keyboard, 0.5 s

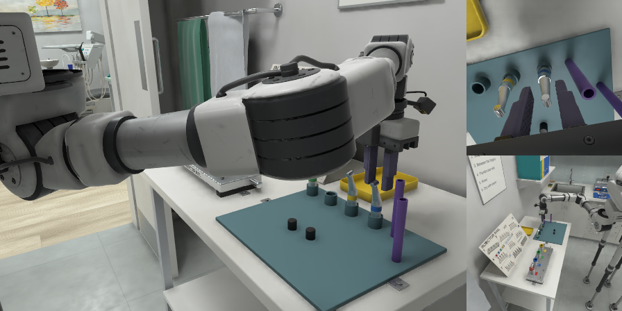R 256 274 634, 0 100 0, 47 0 -88, 29. Base. Camera 370, -1 32 95, 100 5 0

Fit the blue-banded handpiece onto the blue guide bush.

> f42
